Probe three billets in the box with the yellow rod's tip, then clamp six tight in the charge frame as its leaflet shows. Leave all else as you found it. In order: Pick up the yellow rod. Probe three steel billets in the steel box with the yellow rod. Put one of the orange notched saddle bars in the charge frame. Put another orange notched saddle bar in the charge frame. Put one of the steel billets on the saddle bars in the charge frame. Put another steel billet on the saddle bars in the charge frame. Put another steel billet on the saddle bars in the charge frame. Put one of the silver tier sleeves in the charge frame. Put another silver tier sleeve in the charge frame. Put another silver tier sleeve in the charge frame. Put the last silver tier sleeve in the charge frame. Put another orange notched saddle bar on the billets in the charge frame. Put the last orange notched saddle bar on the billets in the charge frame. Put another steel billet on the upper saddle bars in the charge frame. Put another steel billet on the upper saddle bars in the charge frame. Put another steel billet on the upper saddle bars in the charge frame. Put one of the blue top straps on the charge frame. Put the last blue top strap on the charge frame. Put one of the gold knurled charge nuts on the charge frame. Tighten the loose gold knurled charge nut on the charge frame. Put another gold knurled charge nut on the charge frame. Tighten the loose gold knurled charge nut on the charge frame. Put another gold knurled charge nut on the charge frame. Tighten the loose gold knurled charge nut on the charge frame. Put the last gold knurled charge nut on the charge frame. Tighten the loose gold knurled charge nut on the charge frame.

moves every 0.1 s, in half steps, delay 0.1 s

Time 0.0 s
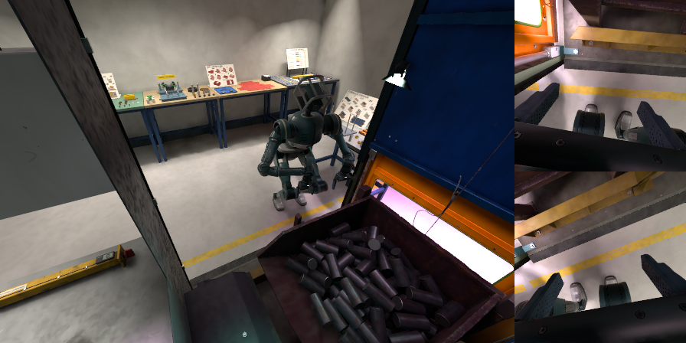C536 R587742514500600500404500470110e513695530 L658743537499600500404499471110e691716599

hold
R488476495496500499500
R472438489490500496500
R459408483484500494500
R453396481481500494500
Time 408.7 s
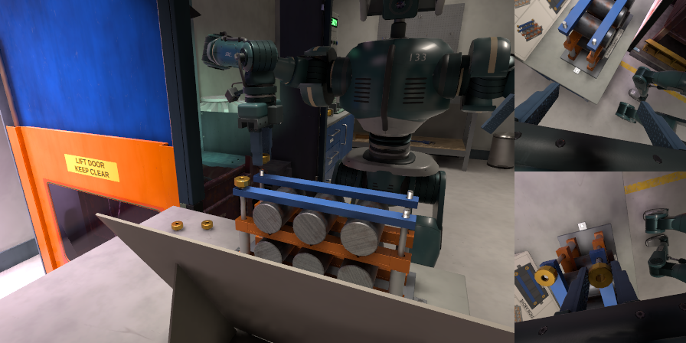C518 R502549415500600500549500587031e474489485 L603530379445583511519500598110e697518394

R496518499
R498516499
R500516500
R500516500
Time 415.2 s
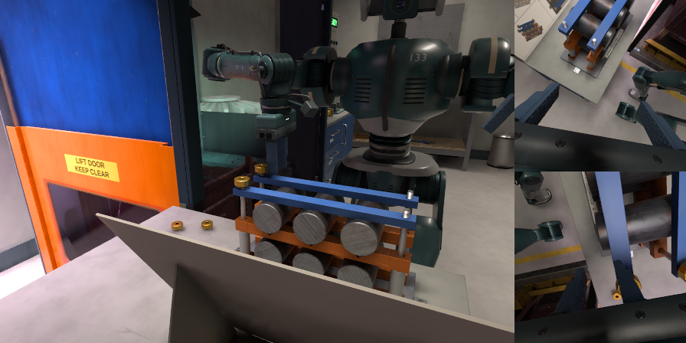C518 R510554417501600501452501412039e473497483 L603530379445583511519500598110e697518394

R448502507
R447502527
R460500539
R479500542e491496539
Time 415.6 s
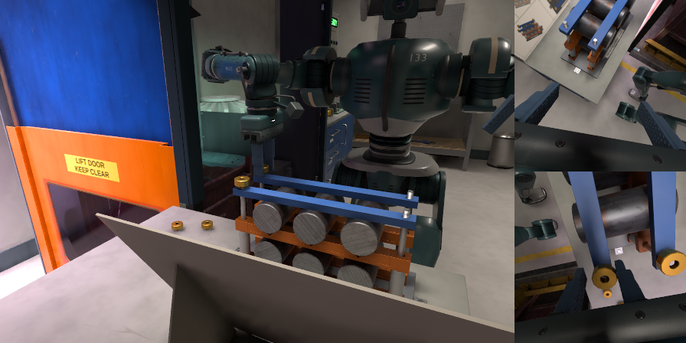C518 R501555417501600499452499413042e471498488 L603530379445583511519500598110e697518394

R499500548
R519500545
R530500532
R534500514
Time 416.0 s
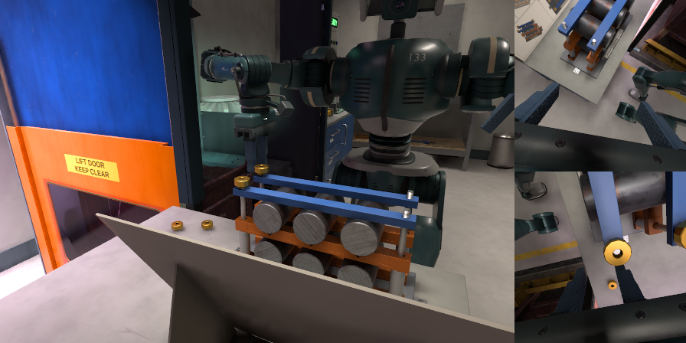C518 R500555425500600500451500413040e470498494 L603530379445583511519500598110e697518394

R538500497
R543500483
R544500479
R529500468
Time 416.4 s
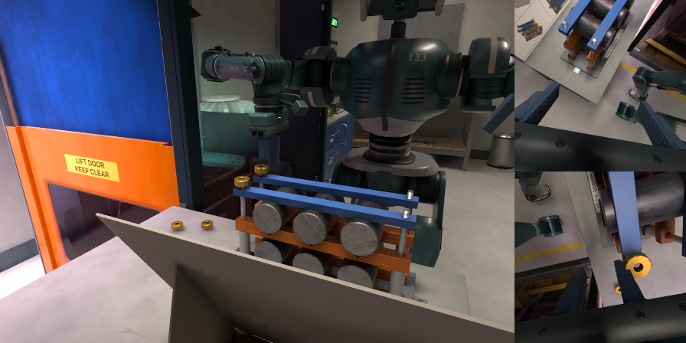C518 R509555424500600500451500413040e471497488 L603530379445583511519500598110e697518394

R506500457
R483502457
R466502463e505494486
R457500484e499496504
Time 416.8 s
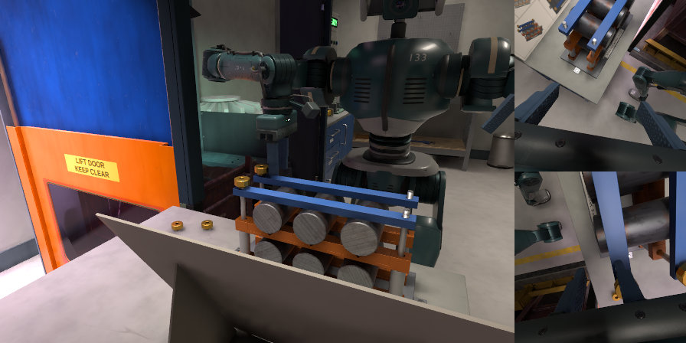C518 R510555417500600501451501413040e473497482 L603530379445583511519500598110e697518394

R450500504500500502460
R462500513
hold
R498500509
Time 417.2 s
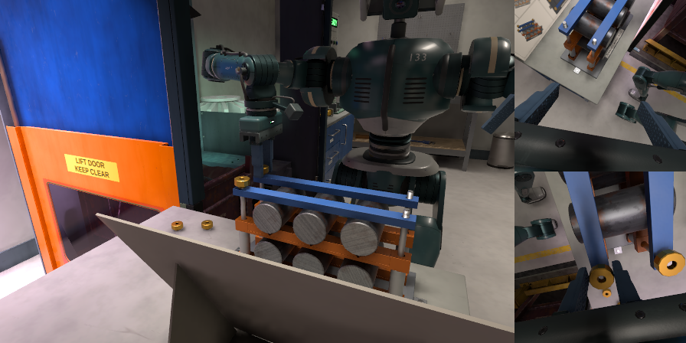C518 R502555415501600500452500412031e472497484 L603530379445583511519500598110e697518394

hold
hold
R498500509500542500500
R498500509502584500500
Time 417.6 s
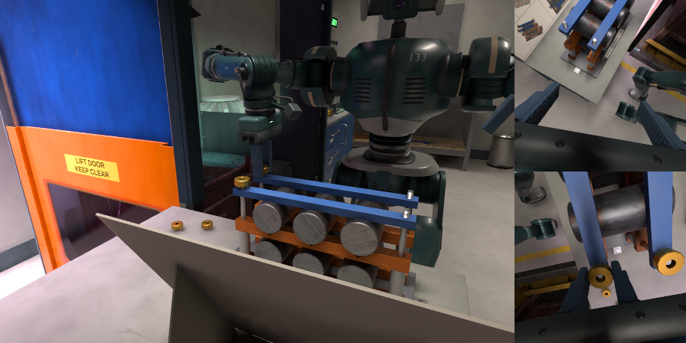C518 R502555415501600499442500418031e472497485 L603530379445583511519500598110e697518394

R498500509502602501500e500494502
R498500509504604501500e499488506
R498500511504604499500e502490500
R498500511504604499500e500492502
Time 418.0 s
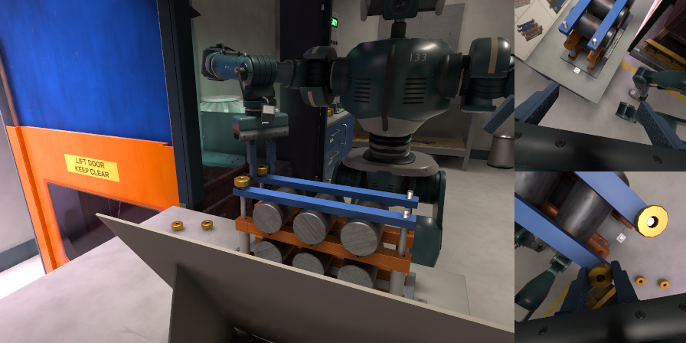C518 R502555414500600499405500470031e472496485 L603530379445583511519500598110e697518394

R498500511504604499500e500494502
R500500510504604499500e500494502
R500500510503604497500e500496502
R500500510503604497500e500494502
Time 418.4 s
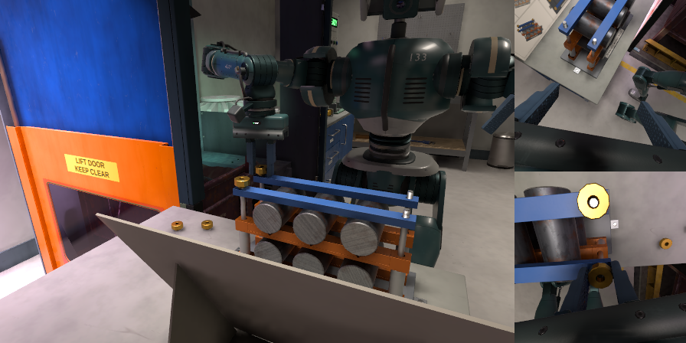C518 R501555414499600499414500552031e473494485 L603530379445583511519500598110e697518394

R502500510503604497500e500494502
R502500510503602497500e500494502
R502500510503604497500e500496502
R502500508503604497500e500496502
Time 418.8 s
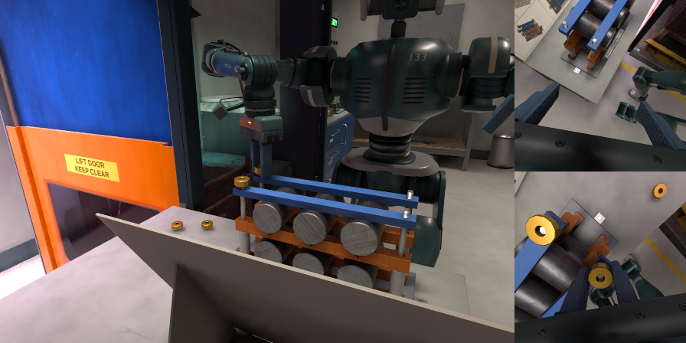C518 R501555415500600499473501596031e473493485 L603530379445583511519500598110e697518394

R502500508503604497500e501490504
R502500508502598500500
R502498508502562500500
hold
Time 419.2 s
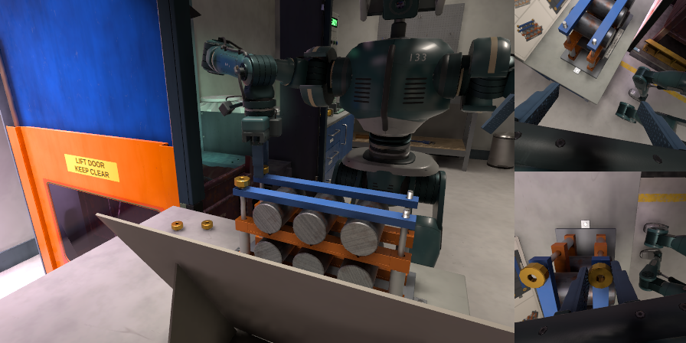C518 R501555415500600499535501594031e473492485 L603530379445583511519500598110e697518394

R501498506502504500500
hold
R500500502500500500500
hold
hold
hold
R500500500
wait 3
R500500500500500500510
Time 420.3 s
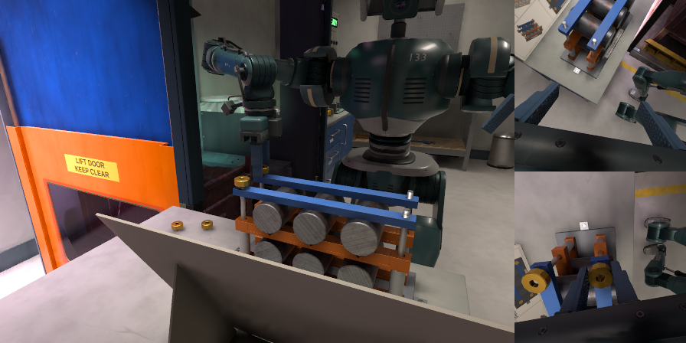C518 R501555415500600499537501593031e473492485 L603530379445583511519500598110e697518394

R500500500500500500509
hold
hold
hold
R500500502502470500500
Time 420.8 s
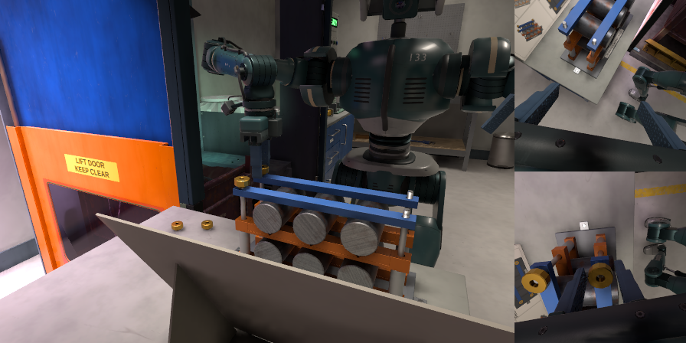C518 R501555415500600499537501593040e473492485 L603530379445583511519500598110e697518394

R501500506502424500500
R503498505500392500500
R500498502498384500500e499504502
R500500500500380500500
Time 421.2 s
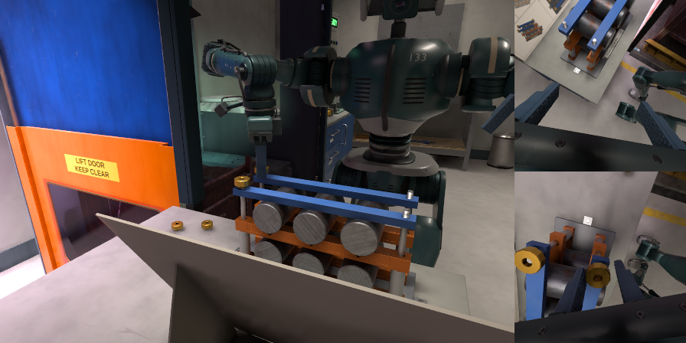C518 R502555416500600500480500598040e473493485 L603530379445583511519500598110e697518394

R500500500500380500500
R500500500500380500500e500506498
R500500500498382500500
R500500500498382499500
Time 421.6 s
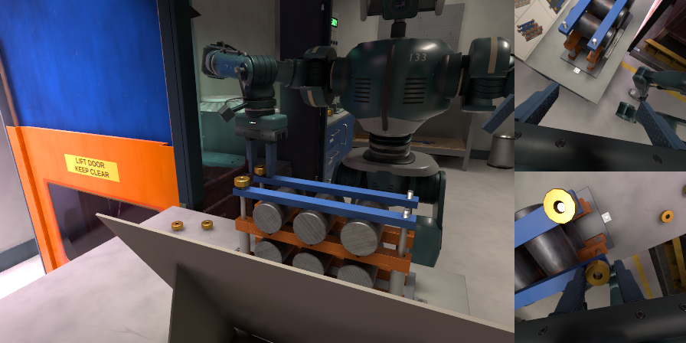C518 R502555416500600500412500548040e473495485 L603530379445583511519500598110e697518394

R500502500500382498500e499504502
R498500500500380500500
R500500500498382500460
R500500500498412500500
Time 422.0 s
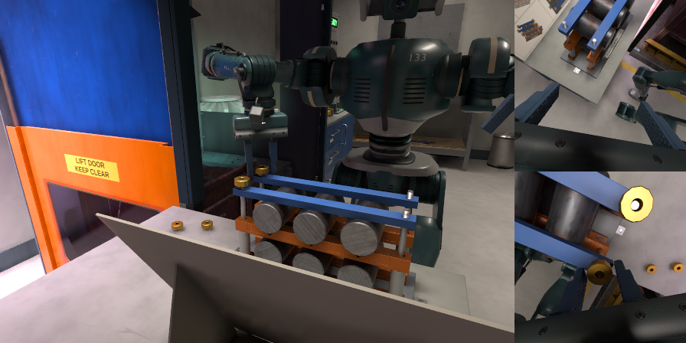C518 R502555416501600500407501463040e472497485 L603530379445583511519500598110e697518394

R500500500500458500500
hold
hold
hold
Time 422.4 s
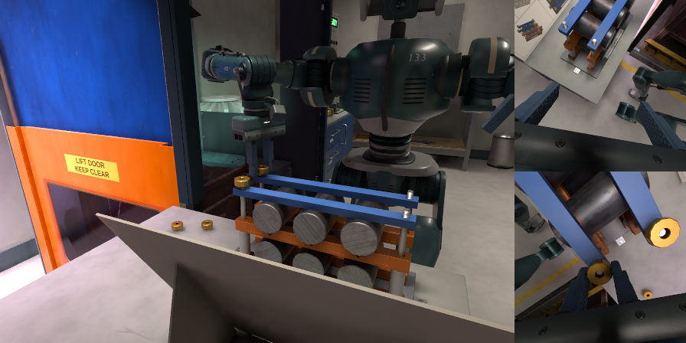C518 R501555415501600500422500438031e472497485 L603530379445583511519500598110e697518394

R504500501500542500500e500492502
R504500501502584500500
R504500501502602500500
R502500500502604500500e501494498
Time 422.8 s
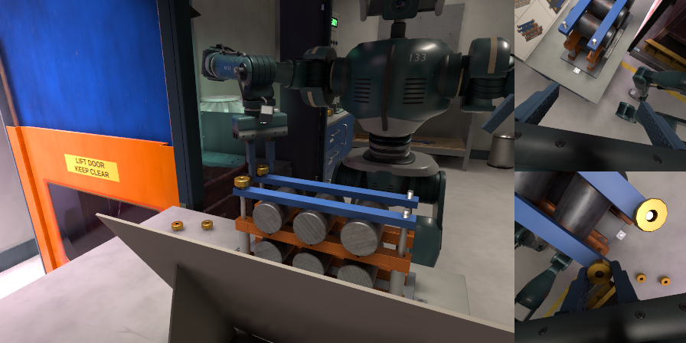C518 R501555416500600500402500480031e472496485 L603530379445583511519500598110e697518394

R502500500502604500500
R500500500502602500500
R498500500502602500500e502490500
R498500500502602500500
